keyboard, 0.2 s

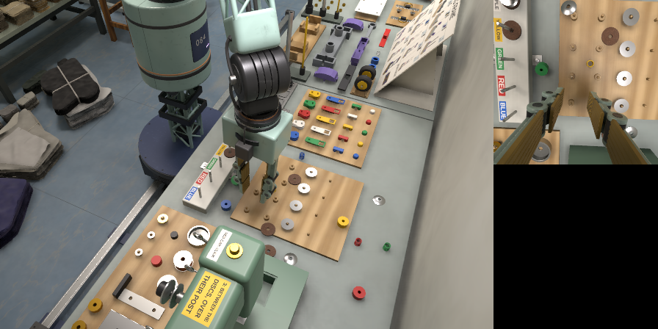R 18 728 544, -1 100 2, 86 2 -51, 45. Base. Camera 1590, 0 76 65, 100 0 0

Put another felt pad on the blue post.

> d17 f11 s41 e1
